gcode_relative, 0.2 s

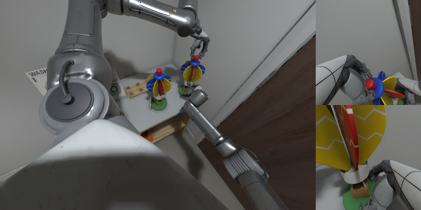R 660 262 792, 17 66 -73, 97 -24 1, 70, tips 12 10 134, 26 95 136, 10 96 135, -11 44 70. L 668 285 1043, -1 0 -100, -93 37 1, 30, tips 15 -28 134, 25 -74 136, 6 -74 135, -11 -43 70. Base. Head 43 54. Camera 105 52 1361, 43 40 -81, 69 -73 0

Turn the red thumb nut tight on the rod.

T1 G91 G1 X0.0 Y0.0 Z0.0 A0.0 B0.0 C0.0 S71.7
T2 G91 G1 X0.0 Y-0.7 Z0.4 A0.2 B-0.3 C23.5 S30.2
T2 M100 (thumb) 0.5 0.3 1.0
T2 M100 (ring) 0.0 0.2 1.4
